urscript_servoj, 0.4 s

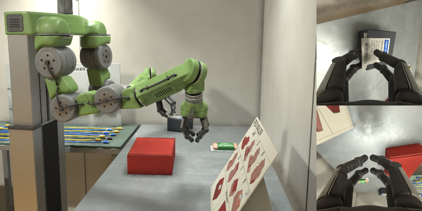R joints 4 15 75 25 136 155 -59, 581 -144 181, -1 34 -94, -100 1 1, 4, tips 18 -10 146, 18 9 147, -18 9 146, -18 -10 147. L joints 75 15 50 46 163 127 -126, 337 685 97, 48 -2 -88, 85 -25 47, 20, tips 18 17 146, 18 -19 147, -18 -21 146, -18 18 147. Torso joints 681. Base. Camera 741 -1498 531, -21 96 -17, 98 21 -1
servoj([0.0654, 0.2573, 1.3151, 0.4413, 2.3738, 2.7047, -1.0363]) # right
rq_move(248) # right
set_thumb([0.018, -0.010, 0.146]) # right
set_index([0.018, 0.009, 0.147]) # right
set_middle([-0.018, 0.009, 0.146]) # right
set_ring([-0.018, -0.010, 0.147]) # right
servoj([1.3032, 0.2545, 0.8759, 0.8004, 2.8515, 2.2189, -2.2057]) # left
rq_move(215) # left
set_thumb([0.018, 0.017, 0.146]) # left
set_index([0.018, -0.019, 0.147]) # left
set_middle([-0.018, -0.021, 0.146]) # left
set_ring([-0.018, 0.018, 0.147]) # left
set_torso([0.681])
set_base([0.000, 0.000, 0.0000])

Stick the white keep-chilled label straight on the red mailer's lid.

set_thumb([0.018, -0.010, 0.147]) # right
set_index([0.018, 0.010, 0.147]) # right
set_middle([-0.018, 0.010, 0.146]) # right
servoj([1.3123, 0.2519, 0.8786, 0.7992, 2.8495, 2.2250, -2.2167]) # left
rq_move(244) # left
set_thumb([0.019, 0.009, 0.146]) # left
set_index([0.018, -0.011, 0.147]) # left
set_middle([-0.018, -0.015, 0.146]) # left
set_ring([-0.018, 0.011, 0.147]) # left
